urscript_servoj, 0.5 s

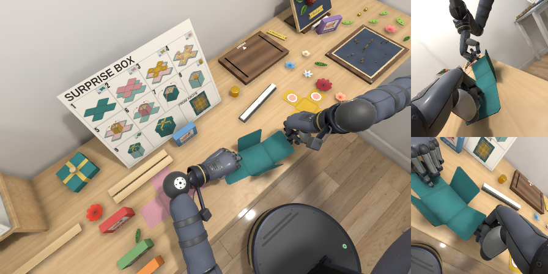R joints 56 38 -68 126 44 -96 75, 429 -89 49, -21 5 -98, 98 4 -21, 0, tips 21 44 80, 17 48 124, 6 44 75, -10 40 66, -22 39 59. L joints 29 27 -24 84 100 -85 -76, 482 94 9, -7 -50 -86, 13 85 -51, 0, tips 21 -45 81, 17 -52 126, 6 -43 75, -10 -40 66, -23 -39 60. Torso joints 635. Base. Camera 377 253 653, 36 -20 -91, -61 -79 -6
servoj([0.9741, 0.6563, -1.1860, 2.1977, 0.7712, -1.6717, 1.3123]) # right
rq_move(255) # right
set_thumb([0.021, 0.044, 0.080]) # right
set_index([0.017, 0.048, 0.124]) # right
set_middle([0.006, 0.044, 0.075]) # right
set_ring([-0.010, 0.040, 0.066]) # right
set_little([-0.022, 0.039, 0.059]) # right
servoj([0.5002, 0.4661, -0.4198, 1.4585, 1.7501, -1.4811, -1.3320]) # left
rq_move(255) # left
set_thumb([0.021, -0.045, 0.081]) # left
set_index([0.017, -0.052, 0.126]) # left
set_middle([0.006, -0.043, 0.075]) # left
set_ring([-0.010, -0.040, 0.066]) # left
set_little([-0.023, -0.039, 0.060]) # left
set_torso([0.635])
set_base([0.000, 0.000, 0.0000])

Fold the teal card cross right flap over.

servoj([0.9520, 0.5538, -1.2362, 2.2609, 0.4765, -1.6169, 1.4831]) # right
set_thumb([0.021, 0.045, 0.080]) # right
set_index([0.016, 0.049, 0.125]) # right
set_middle([0.006, 0.043, 0.075]) # right
servoj([0.4969, 0.4636, -0.4261, 1.4489, 1.7405, -1.4802, -1.3383]) # left
set_index([0.016, -0.050, 0.125]) # left
set_middle([0.006, -0.043, 0.074]) # left
set_little([-0.022, -0.038, 0.060]) # left
set_base([0.000, 0.000, 0.0002])
